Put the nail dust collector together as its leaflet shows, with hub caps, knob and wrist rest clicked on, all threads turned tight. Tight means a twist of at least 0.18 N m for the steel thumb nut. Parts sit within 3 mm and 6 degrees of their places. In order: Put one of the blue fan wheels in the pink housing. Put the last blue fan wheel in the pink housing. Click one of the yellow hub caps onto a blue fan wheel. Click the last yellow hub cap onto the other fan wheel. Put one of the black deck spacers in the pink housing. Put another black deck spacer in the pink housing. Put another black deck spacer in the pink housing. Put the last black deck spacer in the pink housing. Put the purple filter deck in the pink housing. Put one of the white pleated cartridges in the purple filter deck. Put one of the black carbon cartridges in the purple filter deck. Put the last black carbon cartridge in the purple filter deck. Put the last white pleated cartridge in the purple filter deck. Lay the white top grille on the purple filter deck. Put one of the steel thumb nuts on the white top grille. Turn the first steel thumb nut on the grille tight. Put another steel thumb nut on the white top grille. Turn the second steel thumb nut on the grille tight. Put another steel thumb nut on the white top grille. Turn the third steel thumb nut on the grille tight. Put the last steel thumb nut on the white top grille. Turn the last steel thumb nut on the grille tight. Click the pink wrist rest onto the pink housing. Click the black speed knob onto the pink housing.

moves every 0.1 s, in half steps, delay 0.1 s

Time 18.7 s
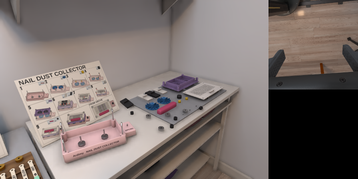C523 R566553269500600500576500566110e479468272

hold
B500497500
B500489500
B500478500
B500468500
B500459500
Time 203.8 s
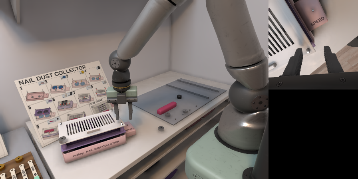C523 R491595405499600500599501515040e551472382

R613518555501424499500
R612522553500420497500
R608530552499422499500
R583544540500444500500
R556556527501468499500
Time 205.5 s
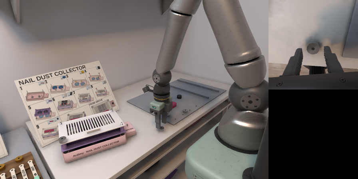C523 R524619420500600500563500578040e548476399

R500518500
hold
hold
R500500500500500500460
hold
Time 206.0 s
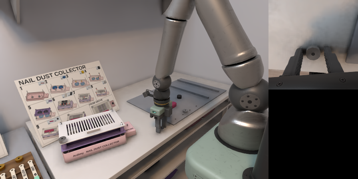C523 R524622420500600500563500578039e546477401

hold
hold
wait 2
R494476500
R486454503500494500500
R474448502500470500500
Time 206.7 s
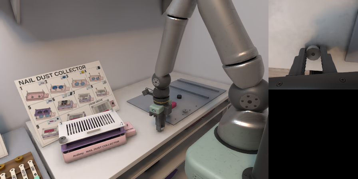C523 R523617420500600500562500579026e550475397

R463450505500444500500
R457454505501424499500
R455458508500414500500
R447462509500410500500
R445462509500408500500
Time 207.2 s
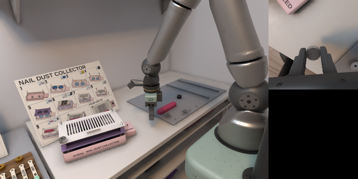C523 R511604422500600500495500600026e557472395

R442460506500408500500
R443460507500410500500
R442460509500408500500
R442462509500408500500e490506510
R442462509500408500500
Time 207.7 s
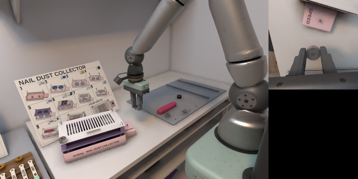C523 R495593424500600500419500559026e556473398

R442460506500408500500
R442460509499408501500
R443464507499408501500
R446468507500408500500
R450476506500410500500
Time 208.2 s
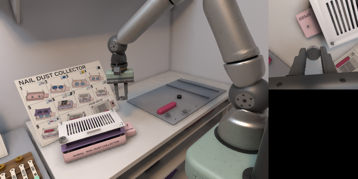C523 R479583426500600500404500474026e552476405

R456488506500420500500
R462500506501432501500
R472518502500460503500
R482532501
R490524501
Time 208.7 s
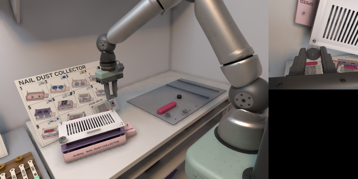C523 R470585428500600500428500431026e547481411

R497508500500500500500
hold
hold
R501518501
R501534501
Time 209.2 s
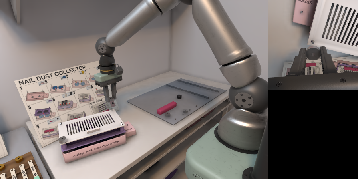C523 R469587428500600500428500431026e546482412

R500542500
R500538500
R500526500
R500516500
R500510500
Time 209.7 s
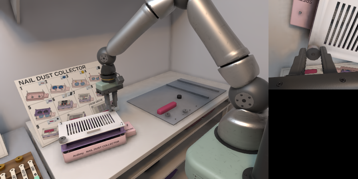C523 R469596428500600500428500431026e542485415

R500508500
R500508500
R500508500
R500506500
hold
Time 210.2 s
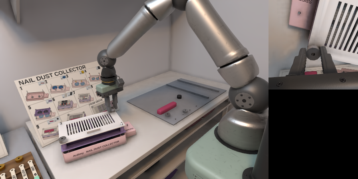C523 R469598428500600500428500431026e541486415

hold
R500502500499548499500
R500502500499594499500
R500502500500608500500
R500502500500610500500e484494463
R500502500500612500500
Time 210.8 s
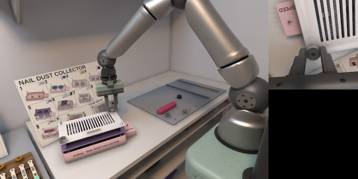C523 R469598428500600500400500490026e539485409

R500502500500612500500
R500502500500610500500
R500502500500610500500
R500502500500610500500
R500502500500610500500
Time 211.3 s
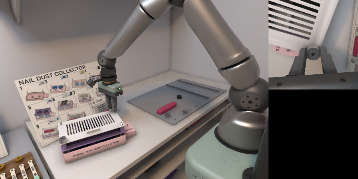C523 R469598428499600500443500582026e535484400

R500502500500610500500
R500502500500610500500
R500502500500610500500
R500502500500610500500
R500502500500610500500e484504466
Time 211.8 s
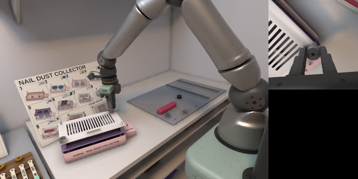C523 R469598428500600500544500590026e532484393

R500502500500610500500
R500502500500610500500
R500502500500610500500
R500502500500608500500
R501504501500608500500
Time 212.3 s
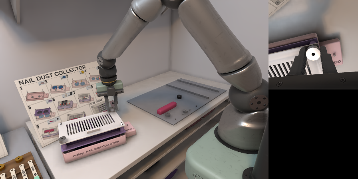C523 R469598428500600500600500506026e528486384

R501504501501610501500
R500504500501612501500e482514461
R500504500500610500500
R500504500500608500500
R501504501500610500500
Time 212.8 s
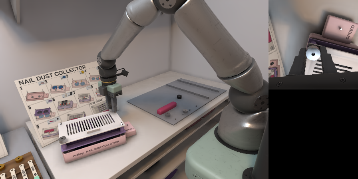C523 R469598428500600500554500416026e523489375

R501504501500602500500
R500502500500564500500
hold
hold
hold
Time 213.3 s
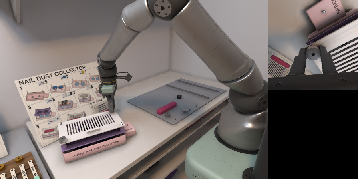C523 R469598428500600500497500400026e521491371

R501504501500500500510
R501504501500500500509
R500502500
hold
R500500500500474500500
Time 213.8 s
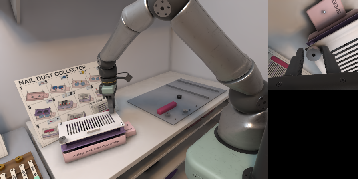C523 R469598428500600500497500400035e521492371

R500500500500430500500
R500500500500400500500e514486526
R500500500500390500500
R499500501500390500500
R501500501500392500500
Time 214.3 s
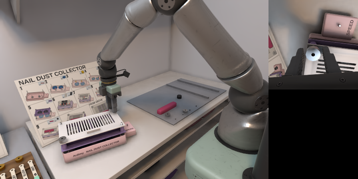C523 R469599428500600500576500435035e524488378

R500500500500390500500
R500500500500390500500
R500498500500392500500
R500500500500392500500
R499500499500390500500
